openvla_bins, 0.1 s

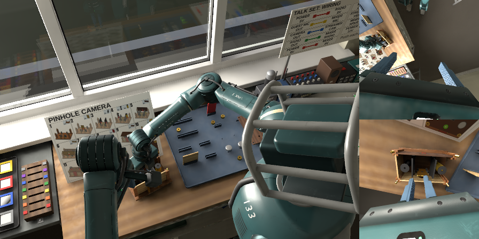R -133 203 1272, 1 63 77, 68 -57 46, 24. L -128 189 701, 2 63 77, -28 74 -60, 110. Base. Camera 1226, -2 -63 -77

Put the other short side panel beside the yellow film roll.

139 122 131 127 118 117 55 128 128 128 128 128 128 255 128 128 128
